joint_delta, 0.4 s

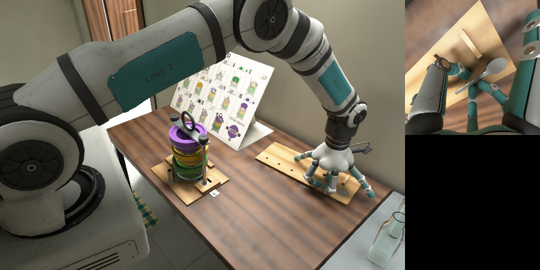R joints -2 66 70 0 44 164, 709 25 770, 0 0 -100, -95 -31 0, 22, tips 0 -19 133, 112 -37 129, 11 15 133, -11 15 133, -113 -36 129. Torso joints 708. Base. Camera 132 -368 1384, 35 74 -57, 89 -45 -3

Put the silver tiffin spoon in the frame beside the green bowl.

R510500496499505459501t500500500i500500500m500500500r499501500l500500500
